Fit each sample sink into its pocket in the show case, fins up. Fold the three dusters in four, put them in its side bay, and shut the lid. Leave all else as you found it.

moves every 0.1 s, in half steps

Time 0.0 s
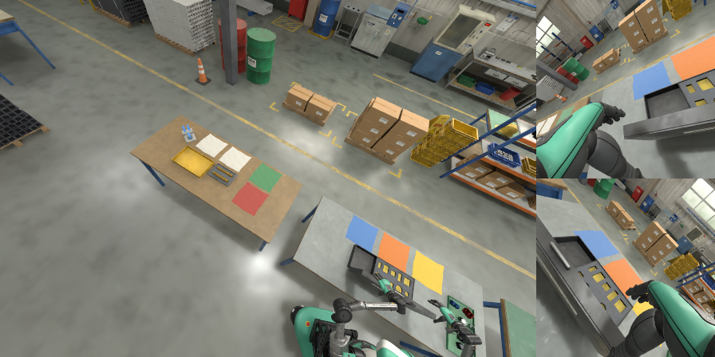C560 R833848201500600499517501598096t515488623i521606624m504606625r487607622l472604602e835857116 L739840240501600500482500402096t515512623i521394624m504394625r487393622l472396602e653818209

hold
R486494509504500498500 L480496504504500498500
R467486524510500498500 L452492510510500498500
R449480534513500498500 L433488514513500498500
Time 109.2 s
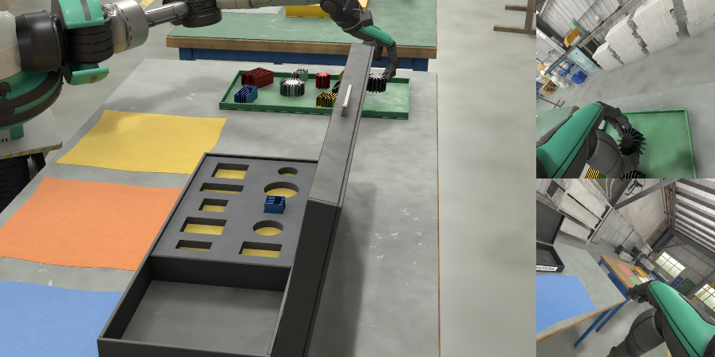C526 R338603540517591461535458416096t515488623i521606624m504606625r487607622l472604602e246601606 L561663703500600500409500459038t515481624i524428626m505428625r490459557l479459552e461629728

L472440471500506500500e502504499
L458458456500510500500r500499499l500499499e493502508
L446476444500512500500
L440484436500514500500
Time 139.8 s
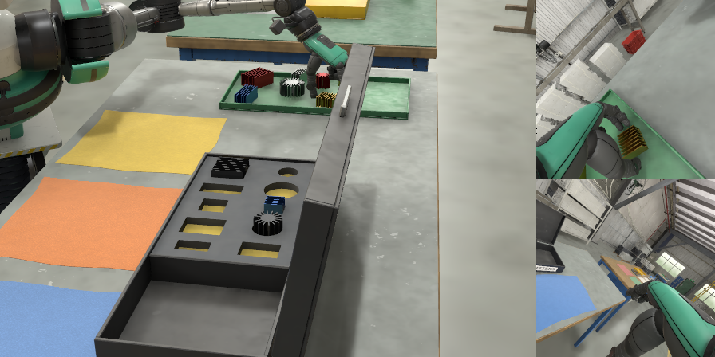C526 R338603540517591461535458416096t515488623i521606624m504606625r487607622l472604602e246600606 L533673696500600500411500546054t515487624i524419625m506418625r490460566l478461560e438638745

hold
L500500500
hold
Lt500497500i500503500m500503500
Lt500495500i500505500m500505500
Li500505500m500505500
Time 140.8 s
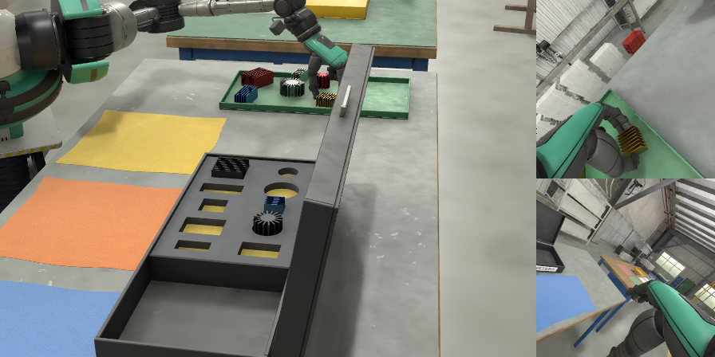C526 R338603540517591461535458416096t515488623i521606624m504606625r487607622l472604602e246600606 L533673696500600500411500546038t515481625i524428625m506428625r490460566l478461560e438638745

Lt500501500i500499500m500502500
Lt500492498i499503499m500503499l500500499
Lt501483497i499507499m500506498r500500497l501500497
Lt502477495i499510498m500509497
Lt502479495i499510498r500500497l501499497
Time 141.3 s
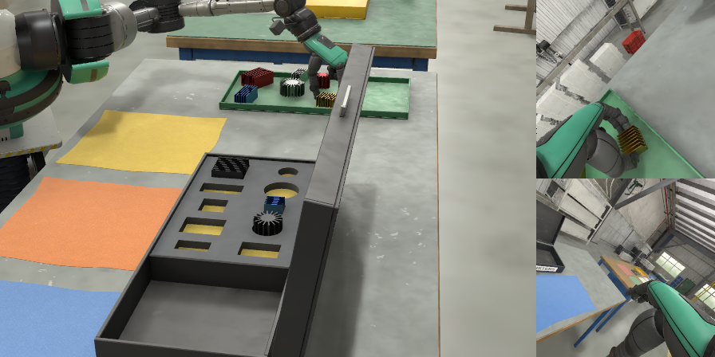C526 R338603540517591461535458416096t515488623i521606624m504606625r487607622l472604602e246600606 L533673696500600500411500546035t515478624i524429625m506428625r490460563l479461557e438638745

Lt501478494i499512497m500511496r500500497l501500497
Lr500500497l500500498
Lr500500497l500500498
L500496500
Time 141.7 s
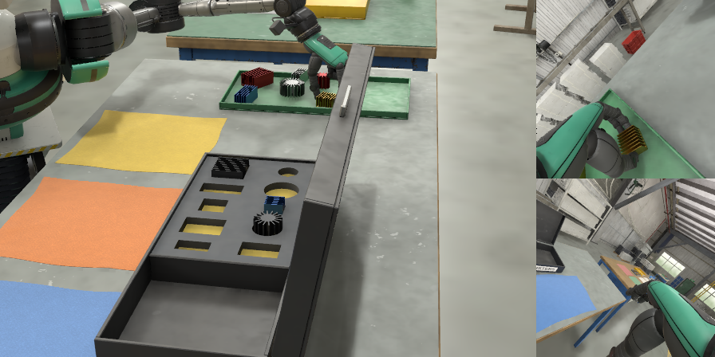C526 R338603540517591461535458416096t515488623i521606624m504606625r487607622l472604602e246600606 L533673696500600500411500546035t515478624i524429625m507429625r490460560l479461554e438638745

L498478501t502478495m499511497r500499497l500499498
L497458499
L497436495
L494422487r499499499l500499499
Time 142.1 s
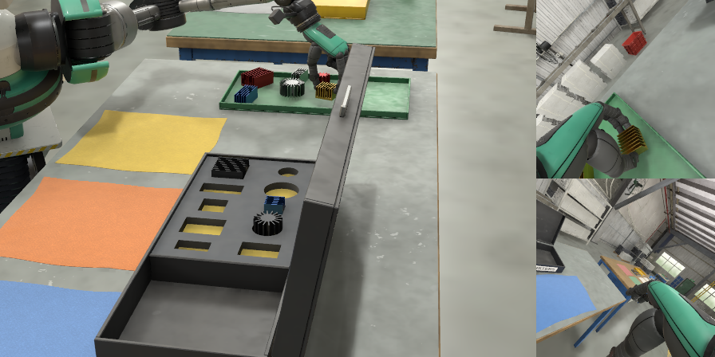C526 R338603540517591461535458416096t515488623i521606624m504606625r487607622l472604602e246600606 L533665696500600500411500546035t515479624i524429625m506429625r490459557l479460552e439635745

L484432468500498500500
L473452446500496500500e513490494
L466470427500494500500t503478494r500499499l500499499
L461480417500494500500
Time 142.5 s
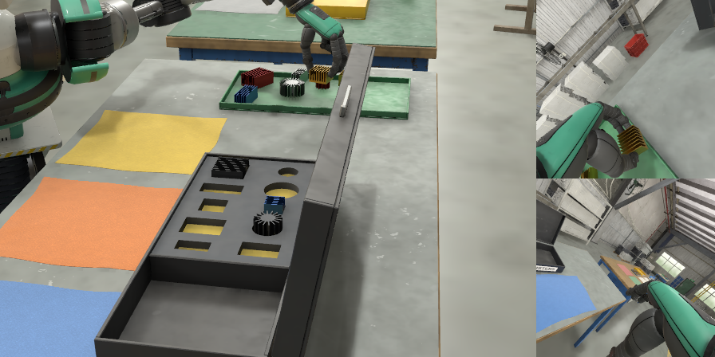C526 R338603540517591461535458416096t515488623i521606624m504606625r487607622l472604602e246600606 L528653686500600500410500543035t515479624i524429625m506429625r490458557l478458552e442632744

L458486414500494500500
L457486412500494500500
L457486412500494500500
L458484414500494500500e539492474
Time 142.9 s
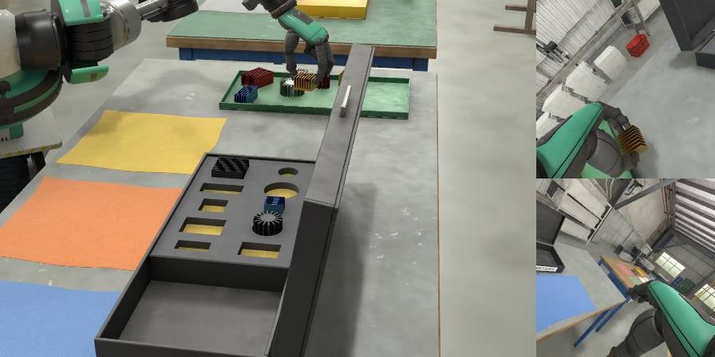C526 R338602540517591461535458416096t515488623i521606624m504606625r487607622l472604602e246600606 L518651667500600500408500539035t516478624i524429625m506429625r490458556l478458551e447628741

L458486414500494500500
L459486413500496500500
L460488410500494500500
L461492412498494501500
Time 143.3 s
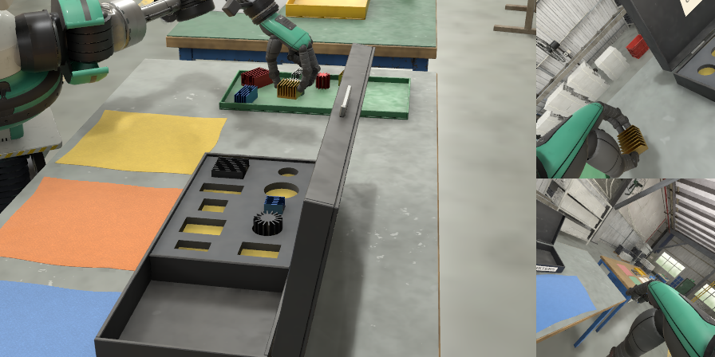C526 R338602540517591461535458416096t515488623i521606624m504606625r487607622l472604602e246600606 L509648648500600501406500535035t516478624i524429625m506429625r490458556l478458551e457626732

L462496409498494501500
L464496409500494500500
L466496408500494500500
L467496409500494500500
